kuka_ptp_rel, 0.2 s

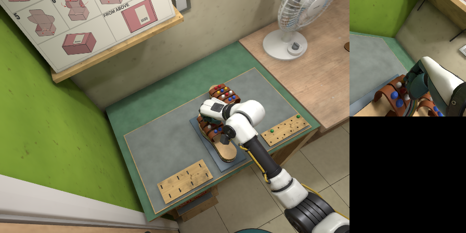R joints 35 3 79 19 -64 -20, 660 -200 133, 26 8 -96, 91 31 28, 0, tips 21 44 80, 18 46 124, 6 43 75, -10 40 66, -22 39 60. Torso joints 451. Base. Camera 338 22 896, 47 -16 -87, -58 -79 -17

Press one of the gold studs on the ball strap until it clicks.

SET_index({index_x 0.3, index_y 1.5, index_z 0.5})
